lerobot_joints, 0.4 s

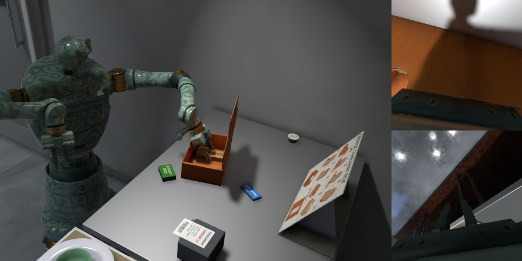R joints 138 41 -107 123 120 -99 122, 513 -174 95, 37 -9 -93, 22 97 -1, 26. L joints 118 54 -104 88 93 -93 107, 664 421 23, 39 35 -85, -67 74 1, 63. Torso joints 176. Base. Camera 1673 -431 980, -67 51 -54, 57 82 6
{"right_j1.pos": 138.3, "right_j2.pos": 41.5, "right_j3.pos": -106.9, "right_j4.pos": 122.7, "right_j5.pos": 120.4, "right_j6.pos": -99.1, "right_j7.pos": 122.5, "right_grip.pos": 24, "left_j1.pos": 117.6, "left_j2.pos": 54.2, "left_j3.pos": -104.5, "left_j4.pos": 88.1, "left_j5.pos": 93.0, "left_j6.pos": -92.9, "left_j7.pos": 107.3, "left_grip.pos": 58, "t1.pos": 176.1, "forward.pos": 0.0, "left.pos": 0.0, "turn_left.pos": 0.0}

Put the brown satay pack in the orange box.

{"right_j1.pos": 138.3, "right_j2.pos": 41.6, "right_j3.pos": -106.9, "right_j4.pos": 122.9, "right_j5.pos": 120.4, "right_j6.pos": -99.1, "right_j7.pos": 122.5, "right_grip.pos": 24, "left_j1.pos": 120.7, "left_j2.pos": 54.0, "left_j3.pos": -103.3, "left_j4.pos": 87.7, "left_j5.pos": 96.8, "left_j6.pos": -97.0, "left_j7.pos": 106.8, "left_grip.pos": 58, "t1.pos": 176.1, "forward.pos": 0.0, "left.pos": 0.0, "turn_left.pos": 0.0}
